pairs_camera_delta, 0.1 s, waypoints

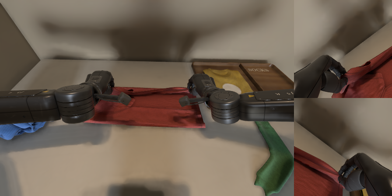R 192 -39 550, -2 20 98, 1 -98 20, 0, tips 16 42 123, 21 57 126, 4 56 125, -13 51 122, -27 53 109. L -144 -33 494, -3 29 96, -1 96 -29, 0, tips 16 -43 123, 21 -58 126, 4 -56 125, -12 -51 122, -28 -53 110. Base. Head 0 36. Camera 1212, 2 -65 -76

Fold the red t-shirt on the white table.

R: position x=-1 y=+3 z=+1 rotation rx=+0.9 ry=+0.0 rz=-0.1 thumb thumb_x=+1 thumb_y=+13 thumb_z=-5 index index_x=-1 index_y=-10 index_z=-4 middle middle_x=+1 middle_y=-4 middle_z=-2 ring ring_x=+0 ring_y=+0 ring_z=+0 little little_x=-1 little_y=+1 little_z=+0 | L: position x=+0 y=+7 z=+2 rotation rx=+0.8 ry=+0.0 rz=+0.1 thumb thumb_x=+1 thumb_y=-11 thumb_z=-4 index index_x=-1 index_y=+10 index_z=-4 middle middle_x=+0 middle_y=+4 middle_z=-2 ring ring_x=+0 ring_y=-1 ring_z=+0 little little_x=+0 little_y=-1 little_z=+0 | base forward=+0 left=+0 turn_left=+0.0 | head pan=-0.8 tilt=+0.4
